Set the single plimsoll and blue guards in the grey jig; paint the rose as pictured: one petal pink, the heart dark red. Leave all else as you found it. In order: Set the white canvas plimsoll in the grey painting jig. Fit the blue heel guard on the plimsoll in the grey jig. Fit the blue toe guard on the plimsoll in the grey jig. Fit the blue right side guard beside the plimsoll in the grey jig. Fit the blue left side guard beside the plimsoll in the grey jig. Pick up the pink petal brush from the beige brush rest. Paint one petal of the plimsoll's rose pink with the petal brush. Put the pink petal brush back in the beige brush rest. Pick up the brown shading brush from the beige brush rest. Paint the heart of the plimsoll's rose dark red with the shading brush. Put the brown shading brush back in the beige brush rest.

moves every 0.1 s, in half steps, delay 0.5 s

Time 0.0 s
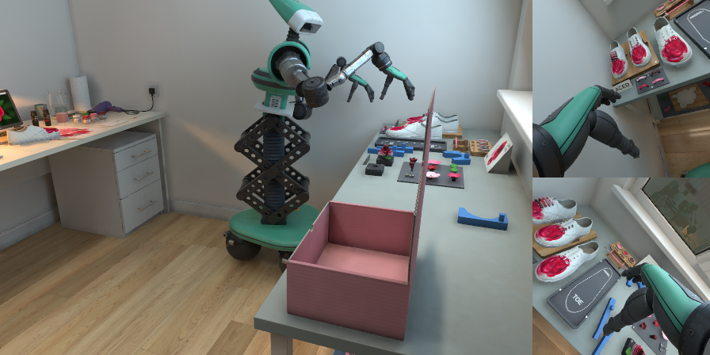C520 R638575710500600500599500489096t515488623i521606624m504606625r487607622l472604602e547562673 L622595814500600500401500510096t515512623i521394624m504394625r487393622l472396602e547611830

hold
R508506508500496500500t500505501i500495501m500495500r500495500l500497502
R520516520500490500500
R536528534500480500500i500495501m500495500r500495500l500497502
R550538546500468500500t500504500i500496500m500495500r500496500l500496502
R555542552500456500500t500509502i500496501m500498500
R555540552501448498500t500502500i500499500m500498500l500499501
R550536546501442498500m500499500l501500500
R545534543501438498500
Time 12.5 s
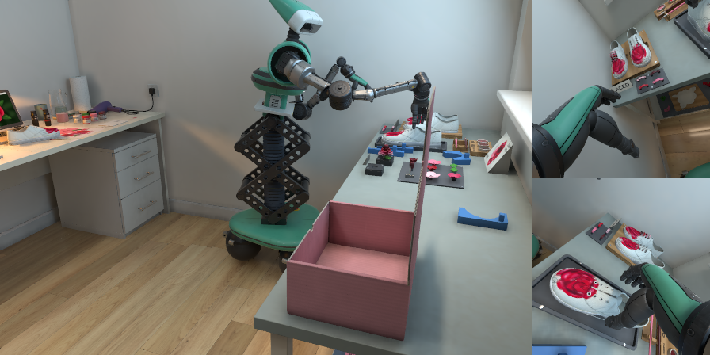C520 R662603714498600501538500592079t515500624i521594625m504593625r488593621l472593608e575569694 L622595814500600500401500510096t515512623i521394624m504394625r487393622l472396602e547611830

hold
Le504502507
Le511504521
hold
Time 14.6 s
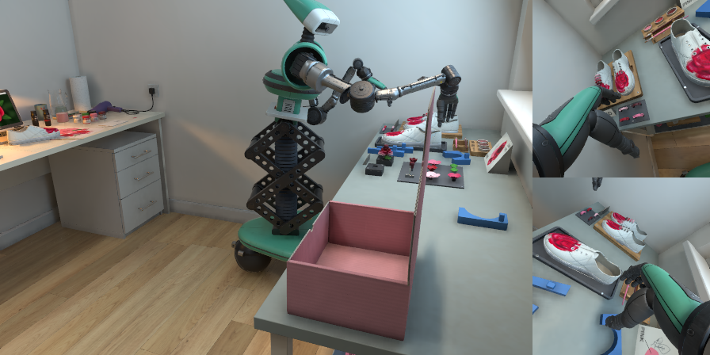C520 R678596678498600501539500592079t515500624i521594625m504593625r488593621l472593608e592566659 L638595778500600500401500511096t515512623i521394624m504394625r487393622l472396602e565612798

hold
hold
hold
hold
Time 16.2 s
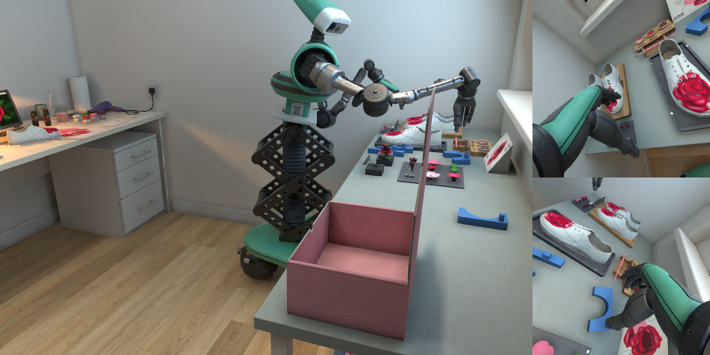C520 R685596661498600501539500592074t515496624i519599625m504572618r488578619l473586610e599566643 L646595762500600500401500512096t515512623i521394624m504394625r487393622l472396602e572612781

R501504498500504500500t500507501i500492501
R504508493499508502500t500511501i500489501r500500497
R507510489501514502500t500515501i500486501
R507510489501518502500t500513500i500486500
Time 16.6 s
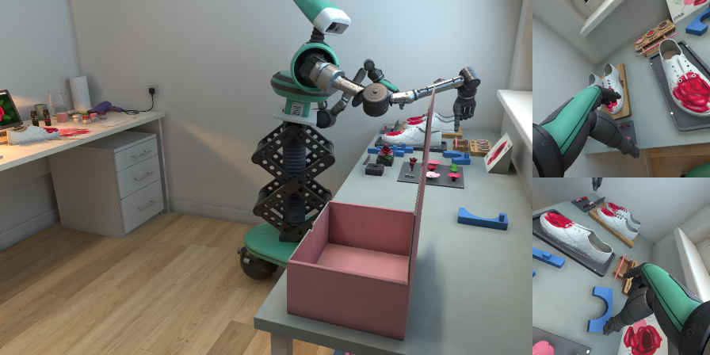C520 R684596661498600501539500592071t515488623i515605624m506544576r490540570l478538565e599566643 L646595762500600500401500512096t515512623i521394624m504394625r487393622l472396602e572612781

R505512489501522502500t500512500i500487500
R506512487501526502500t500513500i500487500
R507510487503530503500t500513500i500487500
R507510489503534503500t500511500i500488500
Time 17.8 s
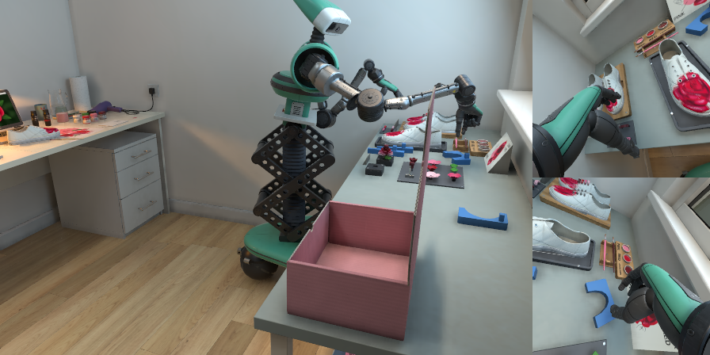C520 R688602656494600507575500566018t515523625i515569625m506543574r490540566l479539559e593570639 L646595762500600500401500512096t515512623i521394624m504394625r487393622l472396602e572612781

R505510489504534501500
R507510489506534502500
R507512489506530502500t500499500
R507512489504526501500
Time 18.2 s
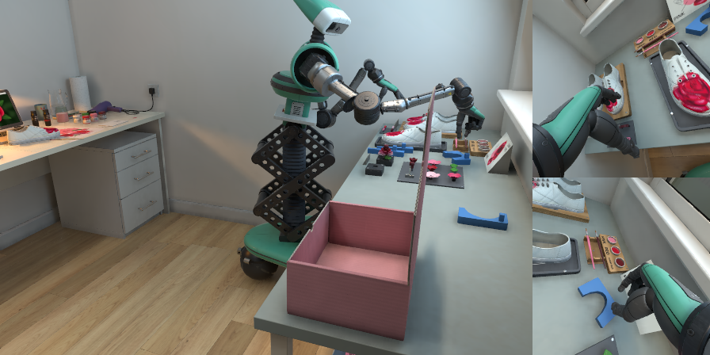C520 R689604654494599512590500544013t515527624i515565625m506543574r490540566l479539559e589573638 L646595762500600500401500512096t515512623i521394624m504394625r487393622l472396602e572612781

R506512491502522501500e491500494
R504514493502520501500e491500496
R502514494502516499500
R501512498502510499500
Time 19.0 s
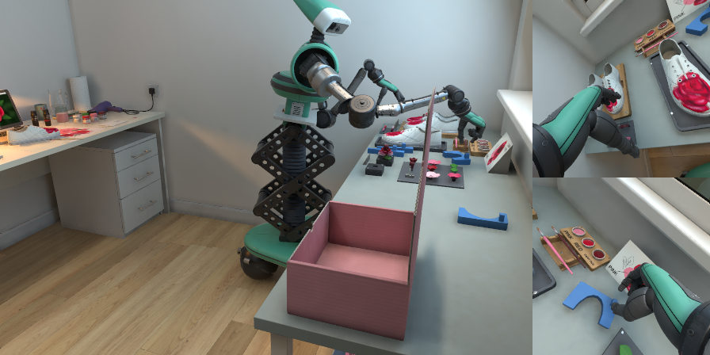C520 R692608650499598520600500502014t515526625i516567625m506543574r490540566l479539559e585575636 L646595762500600500401500512096t515512623i521394624m504394625r487393622l472396602e572612781

R500514500
R501528498500498500500
R503540497
R503540495
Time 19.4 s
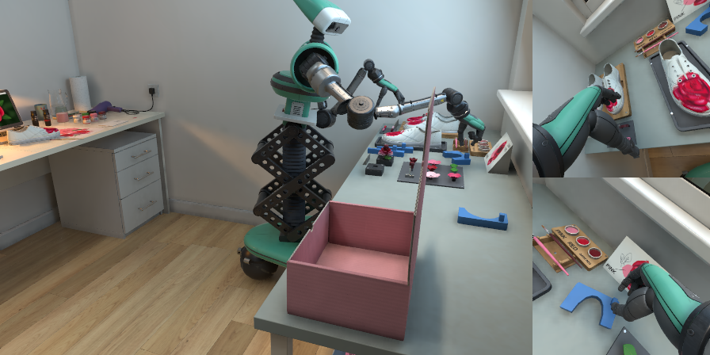C520 R692610649501598521600500497014t515526625i516567625m506543574r490540566l479539559e584576636 L646595762500600500401500512096t515512623i521394624m504394625r487393622l472396602e572612781

R503536497
R501526498500498500500
R501514498
hold
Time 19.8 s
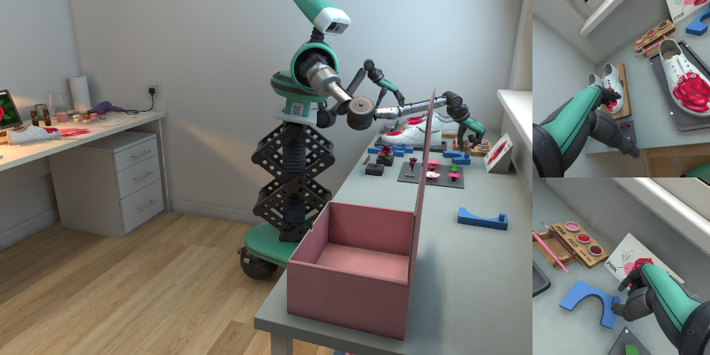C520 R692614649500598521600500498014t515526625i516567625m506543574r490540566l479539559e584577636 L646595762500600500401500512096t515512623i521394624m504394625r487393622l472396602e572612781

hold
Rt500504500i499500501
Rt500506500i499497501
Ri500496500
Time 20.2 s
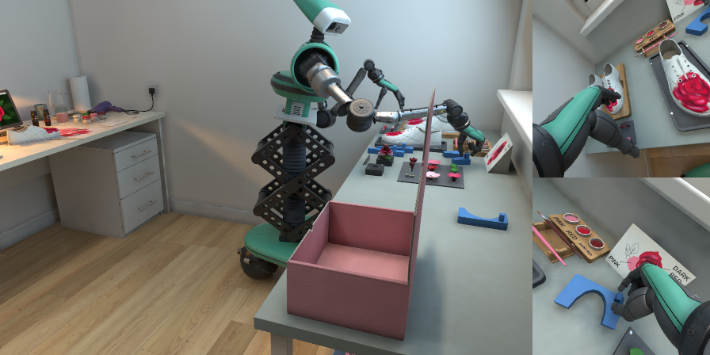C520 R693621648500598521600500499014t515526625i516567625m506543574r490540566l479539559e584579638 L646595762500600500401500512096t515512623i521394624m504394625r487393622l472396602e572612781

Rt500506500i501493500
Rt500506500i501493500
hold
Rt500505498i500494498
Rt501516494i502484494m500500498r500501498l500500498
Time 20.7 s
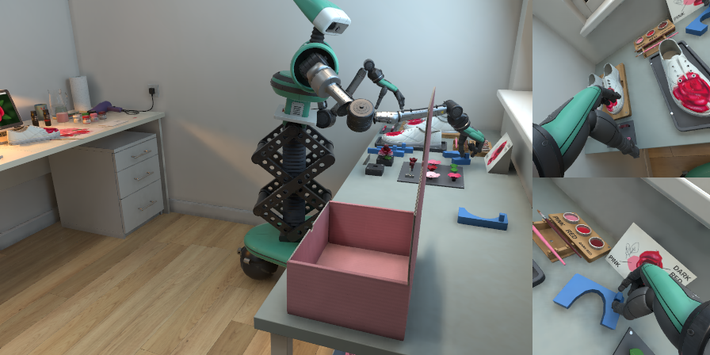C520 R693621648500598521600500499010t515530625i515566626m506543574r490540566l479539559e584579638 L646595762500600500401500512096t515512623i521394624m504394625r487393622l472396602e572612781

Rt503526489i505475489m500500497r500500497
Rt503529487i505474487m500500497l501500497
R499496502t503529487i505473487m500500497r500500497
R499486502m500500497r500500497l501501497
R500472500m500500497
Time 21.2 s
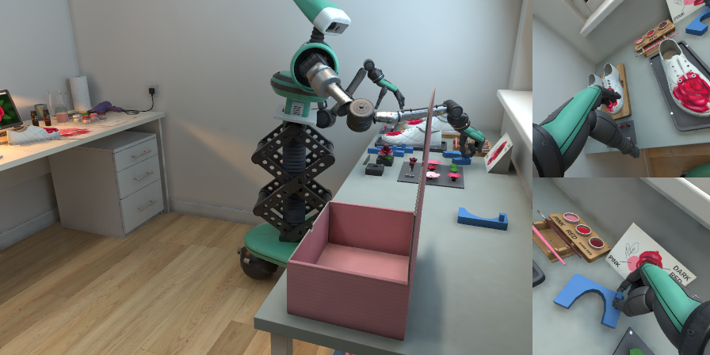C520 R693621648500598521600500499003t515534625i515561626m506543574r490540566l479539559e584579638 L646595762500600500401500512096t515512623i521394624m504394625r487393622l472396602e572612781

R500458500t504528488m500500497r500500497l500500498
R500454500t506528488m500500497l500500498
R500460500
R498470499m500500497r500501497l500501498
R499484502
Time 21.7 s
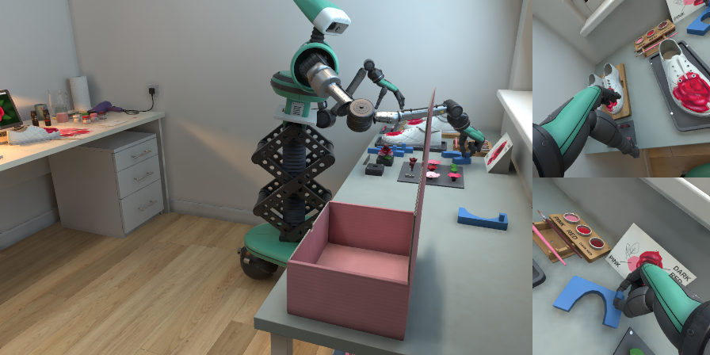C520 R693621648500598521600500499001t514536624i517560625m506544570r490540562l479539556e584579638 L646595762500600500401500512096t515512623i521394624m504394625r487393622l472396602e572612781

hold
R500498500t508528488m500501498r499501499l500501499
hold
hold
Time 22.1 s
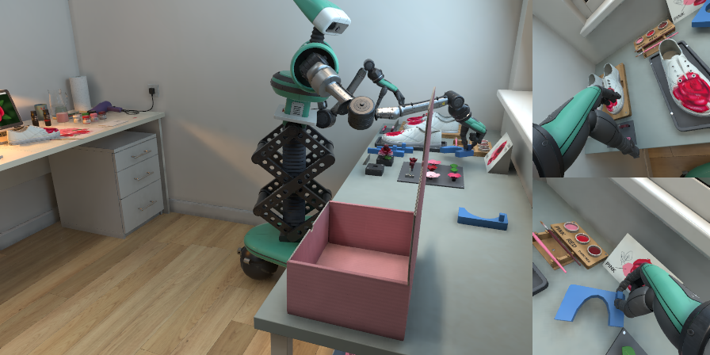C520 R693612648500598521600500499001t513536624i517560625m506544566r490540559l479540553e585576637 L646595762500600500401500512096t515512623i521394624m504394625r487393622l472396602e572612781

Rr500502499
R502494509
R507486522
R513474538500504500500
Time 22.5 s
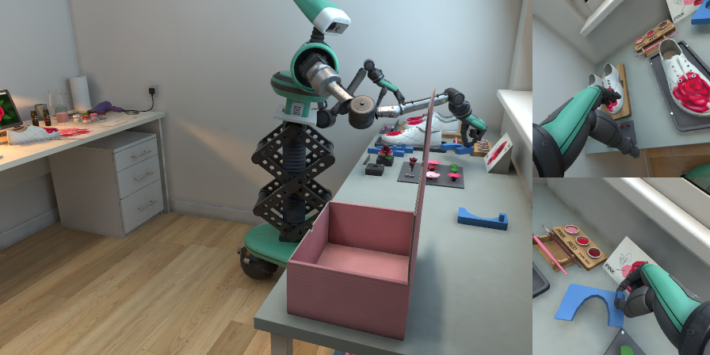C520 R693610648500598521600500499001t513536624i517560625m506544564r490541557l479541552e585576637 L646595762500600500401500512096t515512623i521394624m504394625r487393622l472396602e572612781

R522462551500508500500
R528456567501518502500
R531456585501532502500t507528488i503473488
R526468598501540504500
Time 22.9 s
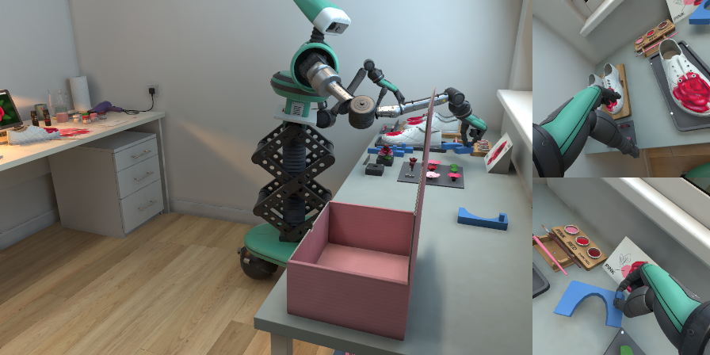C520 R693610649500598521600500499002t514536624i517560625m506545563r490543556l478542551e585576637 L646595762500600500401500512096t515512623i521394624m504394625r487393622l472396602e572612781

R516484605503542505500
R501502599503534503500
R489514582502522501500e512514526
R481522557500512500500
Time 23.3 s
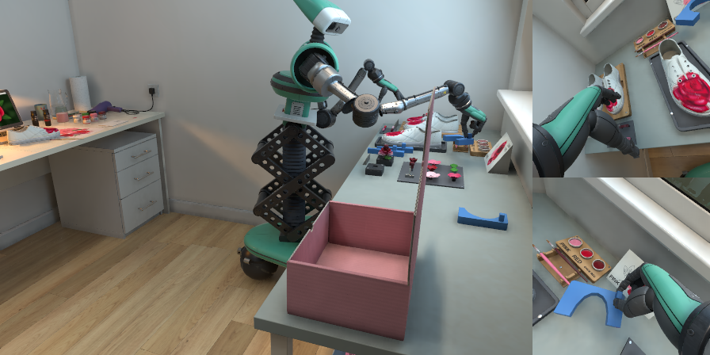C520 R697603659501598521600501492002t515536624i517560625m506545563r490543556l478541551e590575640 L646595762500600500401500512096t515512623i521394624m504394625r487393622l472396602e572612781

R482524537
R487518519
R494508509502498501500
hold
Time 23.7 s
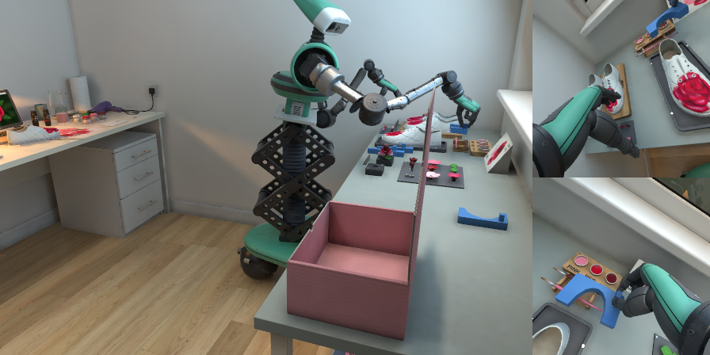C520 R701599680504598522594504465002t518536624i517560626m506545563r490543556l478541551e598576650 L646595762500600500401500512096t515512623i521394624m504394625r487393622l472396602e572612781

hold
hold
hold
Rt502528487
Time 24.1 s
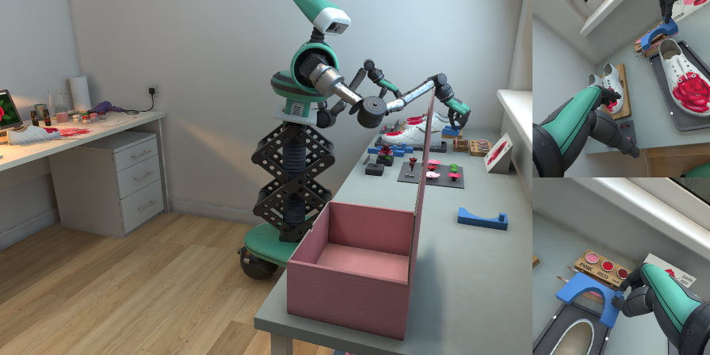C520 R697604689505598521592504460002t518536624i517560626m506545563r490543556l478541551e598579652 L646595762500600500401500512096t515512623i521394624m504394625r487393622l472396602e572612781

R501500498
hold
hold
Rt501527488i504472487
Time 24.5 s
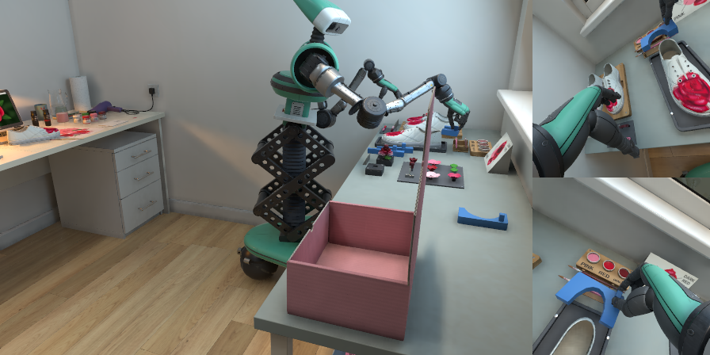C520 R697604689505597522592504461002t518536624i517560626m506545563r490543556l478541551e598579651 L646595762500600500401500512096t515512623i521394624m504394625r487393622l472396602e572612781

hold
R496500501
R480504505498496499500
R463512509494492500500
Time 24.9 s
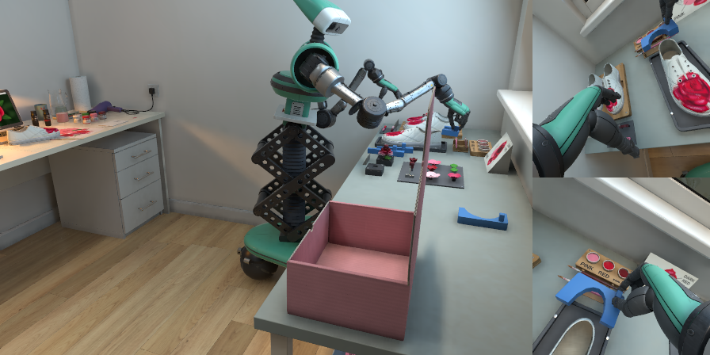C520 R697604689505597522592504461002t518536624i517561626m506545563r490543556l478541551e598579651 L646595762500600500401500512096t515512623i521394624m504394625r487393622l472396602e572612781

R453526512494488500500
R455536513494488500500
R471540507
R489536503
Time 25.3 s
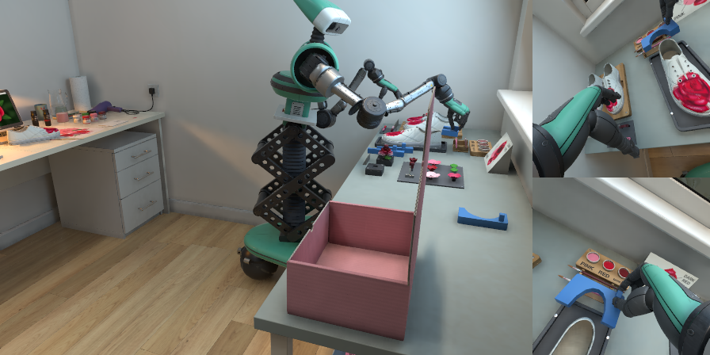C520 R697605689505597522592504461002t517536624i517561626m506545563r490543556l478541551e597579651 L646595762500600500401500512096t515512623i521394624m504394625r487393622l472396602e572612781

R496524501
R493510502500498500500
R489502501
R489502503
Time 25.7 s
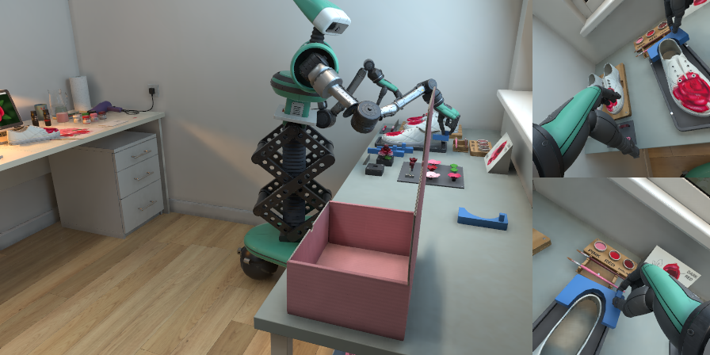C520 R688611691503598517595502468002t517536624i517561626m506545563r490543556l478541551e592583648 L646595762500600500401500512096t515512623i521394624m504394625r487393622l472396602e572612781

R495504503
R499508502498500501500
R499510502
R499508502498500501500
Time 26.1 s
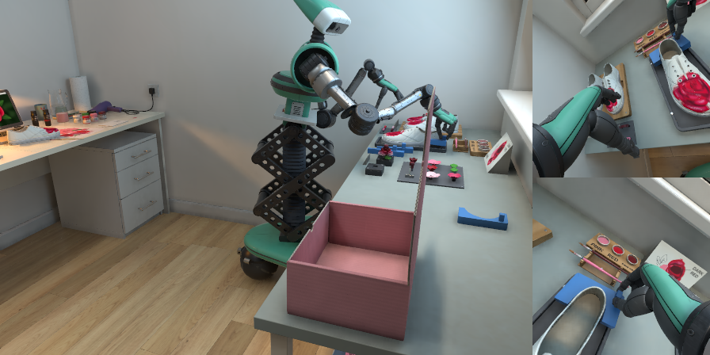C520 R686615692503598517595502469002t517536624i517561626m506545563r490543556l478541551e589585647 L646595762500600500401500512096t515512623i521394624m504394625r487393622l472396602e572612781

R501506504498500501500
R502502509
R502500509500502500500
R502500507
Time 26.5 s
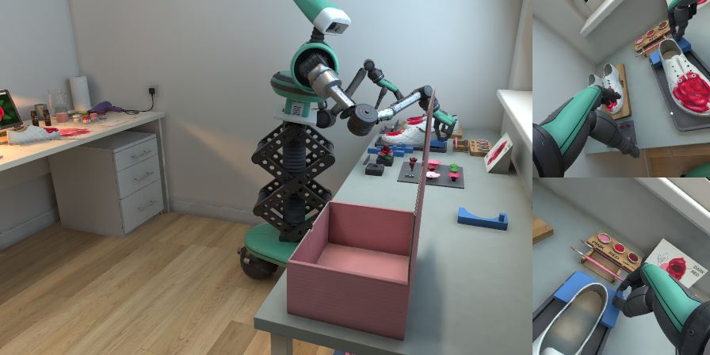C520 R685616692503599516595503469002t517536624i517561626m506545563r490543556l478541551e589585647 L646595762500600500401500512096t515512623i521394624m504394625r487393622l472396602e572612781

R501504504504500499500
R498506499507500498500
R497510495509500496500
R498508493510500494500
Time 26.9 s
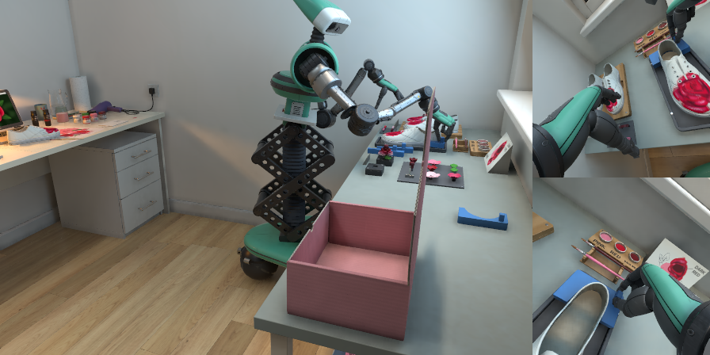C520 R685617693502599515595503469002t517536624i517561626m506545563r490543556l478541551e589585648 L646595762500600500401500512096t515512623i521394624m504394625r487393622l472396602e572612781

R498510493509500496500
R497508495509500496500
R501504496505502497500t501526488i504471486
R505502497
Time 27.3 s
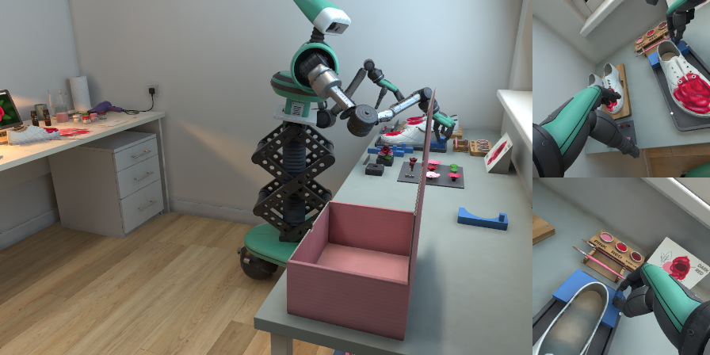C520 R686618693503598518595503468002t517536624i517561626m506545563r490543556l478541551e589586648 L646595762500600500401500512096t515512623i521394624m504394625r487393622l472396602e572612781

R505502497500502500500
hold
hold
R497500497
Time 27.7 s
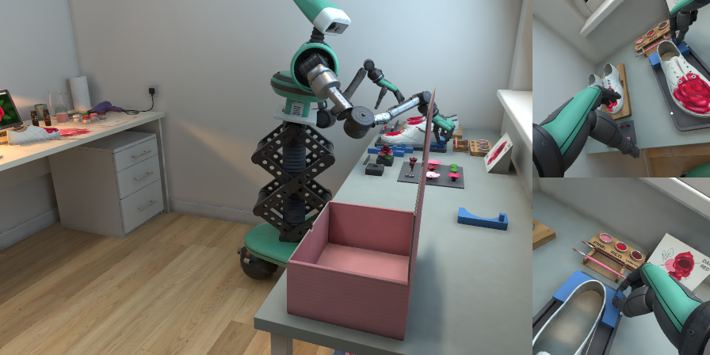C520 R685620693507597525595502468002t517536624i517561626m506545563r490543556l478541551e585588646 L646595762500600500401500512096t515512623i521394624m504394625r487393622l472396602e572612781

R495496497
R497488497
R501480498
R504478499
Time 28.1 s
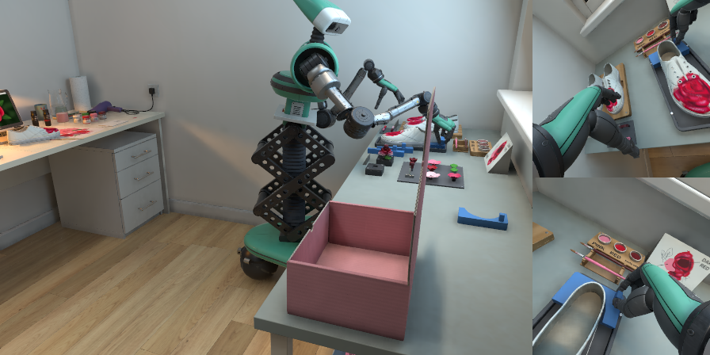C520 R686620692507596525594501467002t516535624i517560625m506545563r490543556l478541551e585588647 L646595762500600500401500512096t515512623i521394624m504394625r487393622l472396602e572612781

R505476497e511486497
R505470497e512484495
R505462497
R509462498498500501500
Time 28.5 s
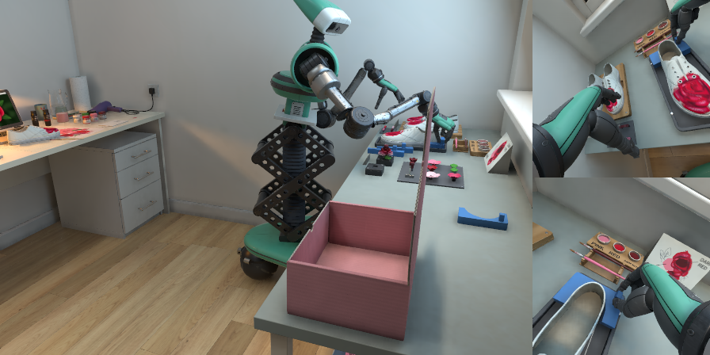C520 R685619692507596525594502467002t516535624i517560625m506545563r490543556l478541551e585588646 L646595762500600500401500512096t515512623i521394624m504394625r487393622l472396602e572612781

R515464498
R533470492493500502500
R547478486491500504500
R547484488491500504500
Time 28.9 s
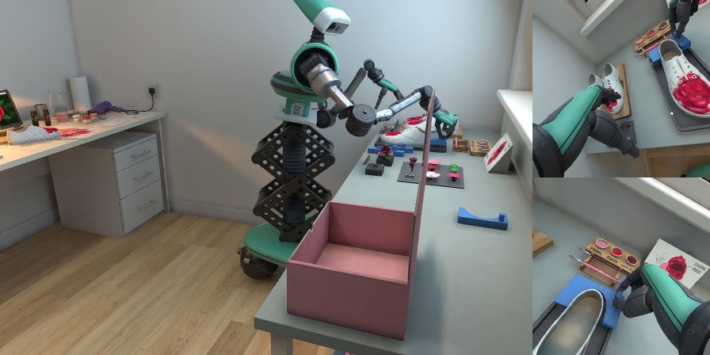C520 R687613691507597525594502467002t516535624i517560625m506545563r490543556l478541551e587585645 L646595762500600500401500512096t515512623i521394624m504394625r487393622l472396602e572612781

R536488491491502502500
R520492495t505527489
hold
hold
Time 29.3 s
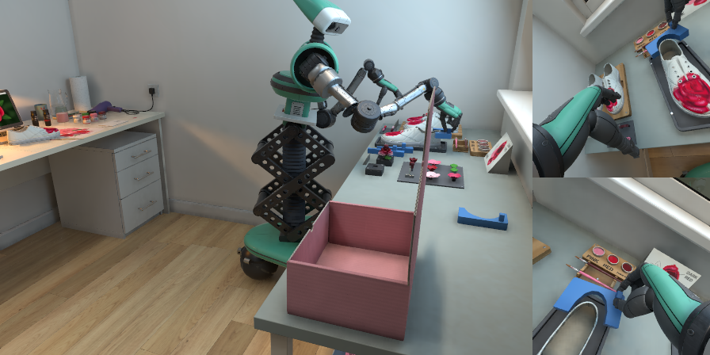C520 R692606690506597522594502467002t515536624i517560625m506545563r490543556l478541551e591582647 L646595762500600500401500512096t515512623i521394624m504394625r487393622l472396602e572612781

hold
R489502503502506499500t507527488
R475506508502512499500
R463510513504520501500
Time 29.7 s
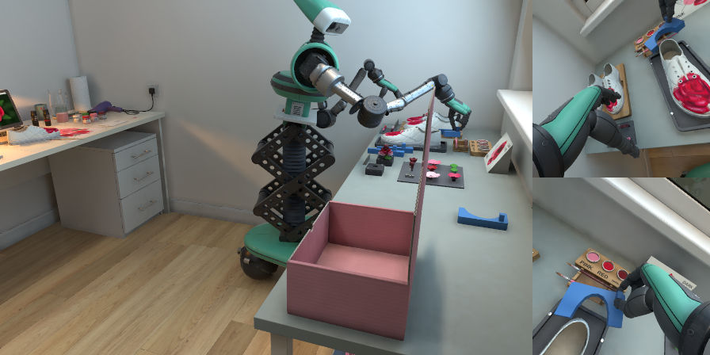C520 R698604688504598517594502466002t513536624i517560625m506545563r490543556l478541551e598579651 L646595762500600500401500512096t515512623i521394624m504394625r487393622l472396602e572612781

R457512515504524501500
R461524515504522501500
R468534512504516501500
R481538508504510501500
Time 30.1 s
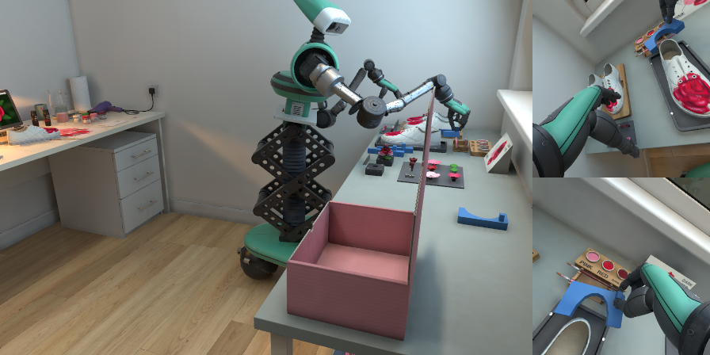C520 R697605689506598518593501463002t514535624i517560625m506545563r490543556l478541551e597579651 L646595762500600500401500512096t515512623i521394624m504394625r487393622l472396602e572612781

R493532502
R496520501e495502495
R493510502499498502500
R491502504
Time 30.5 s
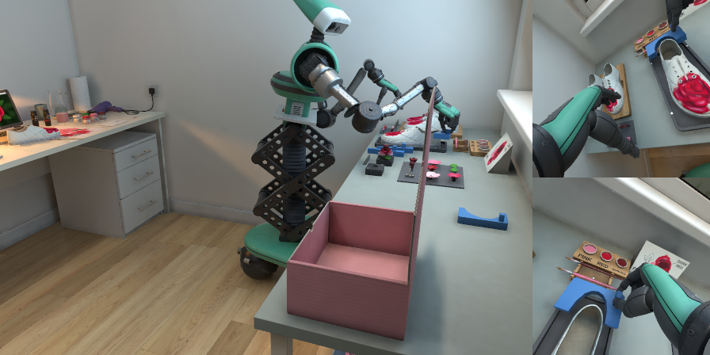C520 R689609691508598519586503450002t516535624i517560625m506545563r490543556l478541551e593583650 L646595762500600500401500512096t515512623i521394624m504394625r487393622l472396602e572612781

R491502504500498500500
R495506503
R499508502498500501500
R501508502496500501500
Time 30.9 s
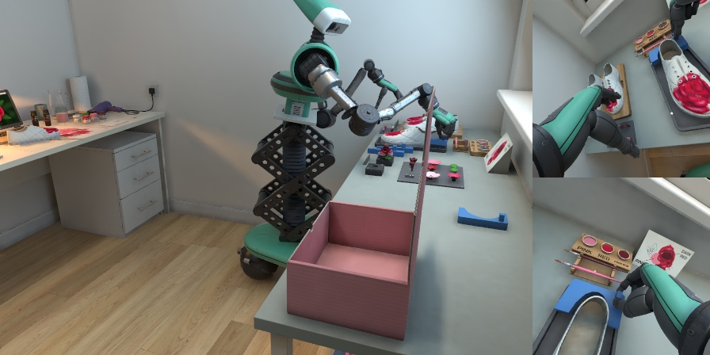C520 R687615692508598520585504447002t515536624i517560625m506545563r490543556l478541551e591586650 L646595762500600500401500512096t515512623i521394624m504394625r487393622l472396602e572612781

R501508502
R501506504
R500502506500502500500
R502500509
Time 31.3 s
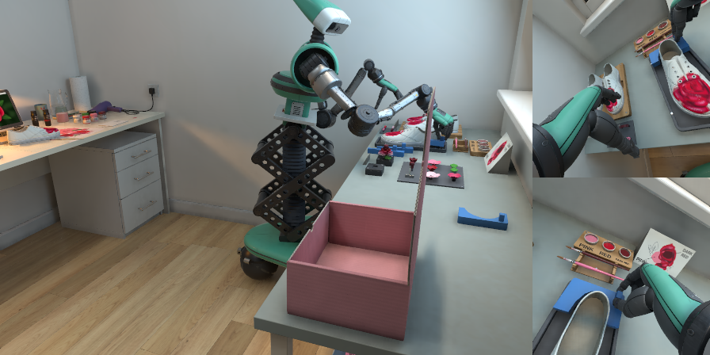C520 R685616693508598520585504448002t515536624i517560625m506545563r490543556l478541551e590586649 L646595762500600500401500512096t515512623i521394624m504394625r487393622l472396602e572612781

R503500511500502500500
R502504509504502499500t508527489i504472487
R499508504509500498500
R499510502509500496500
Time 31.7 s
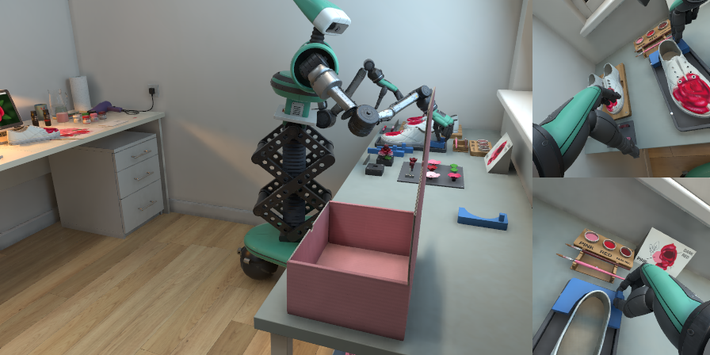C520 R685618693507598518585503448002t515536624i517560625m506545563r490543556l478541551e590587650 L646595762500600500401500512096t515512623i521394624m504394625r487393622l472396602e572612781

R499510502510500494500
R498510501512500495500
R498510501511498497500
R501506502507500498500
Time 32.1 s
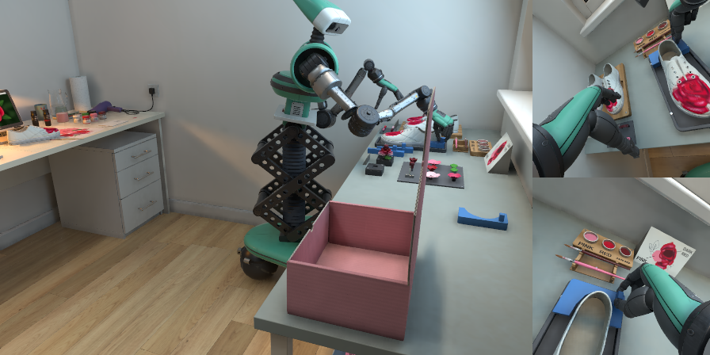C520 R686618693508598519584503446002t513536624i516560625m506545563r490543556l478541551e591587651 L646595761500600500401500512096t515512623i521394624m504394625r487393622l472396602e572612781

R505502503502502499500
Rt510528488i505473487
R505502505
hold
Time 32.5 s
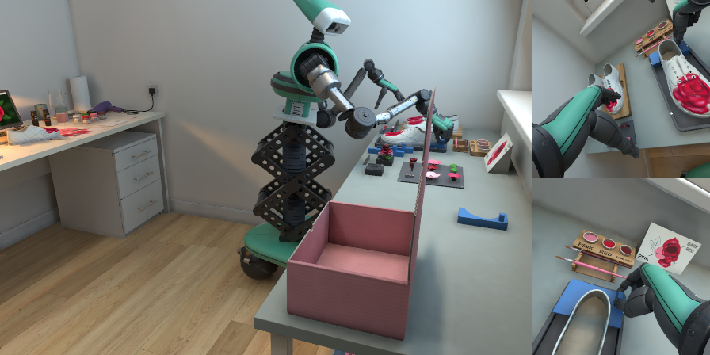C520 R685620692511596526584504447002t513536624i516560625m506545563r490543556l478541551e587588649 L646595762500600500401500512096t515512623i521394624m504394625r487393622l472396602e572612781

hold
R499500504
R497496503
R498488501
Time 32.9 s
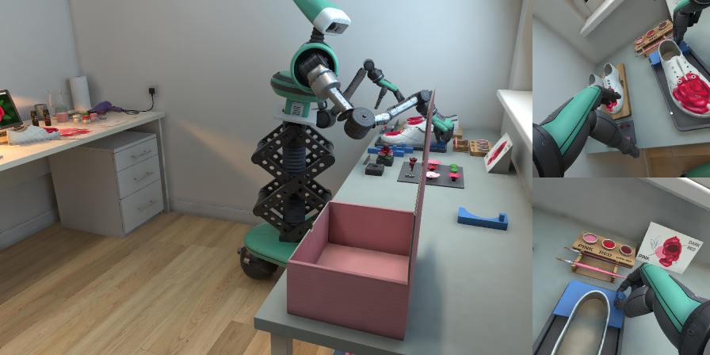C520 R686620692512595527584505446002t513535624i516560625m506545563r490543556l478541551e586589649 L646595762500600500401500512096t515512623i521394624m504394625r487393622l472396602e572612781

R501482502
R504478499
R507476498
R505468497
R504462499
